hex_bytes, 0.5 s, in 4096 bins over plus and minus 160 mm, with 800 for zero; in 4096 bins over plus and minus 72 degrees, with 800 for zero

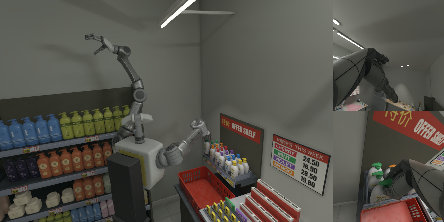R 366 759 1633, 10 98 17, 97 -6 -24, 18, tips 16 33 134, 25 67 135, 7 67 135, -12 47 60. L -512 -187 1270, -98 17 -11, 6 77 64, 104, tips 9 10 133, 25 -112 135, 6 -113 135, -11 -113 131. Base. Camera 1855, -2 25 97, 100 7 0

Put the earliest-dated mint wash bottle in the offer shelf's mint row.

7E48389CA7E47FB7F8F7C8008008008008008008008008008008008007FF7FF7F9800800800000800800800800800800800800800800800800800800800
